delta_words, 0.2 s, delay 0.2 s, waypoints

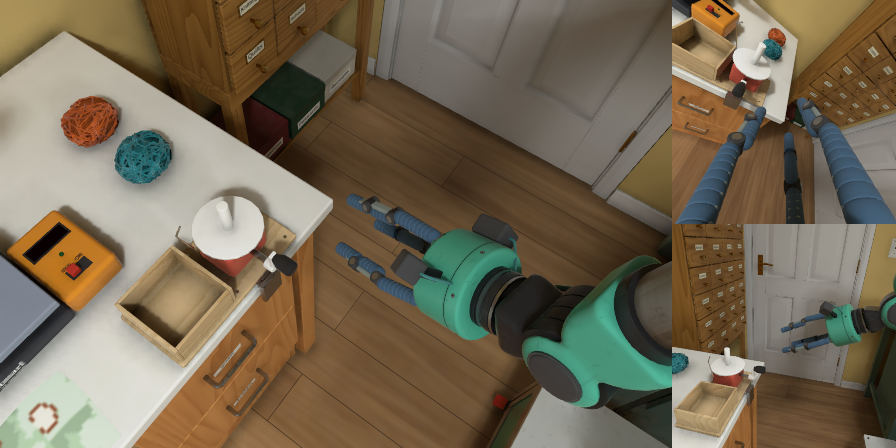R 51 605 328, -59 49 64, -23 -86 45, 57. Camera 1517, 2 88 48, 100 -3 0

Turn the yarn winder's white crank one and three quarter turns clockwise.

R left 40 down 40 near 30 tipaway 10 ccw 7 tipleft 15 close 7
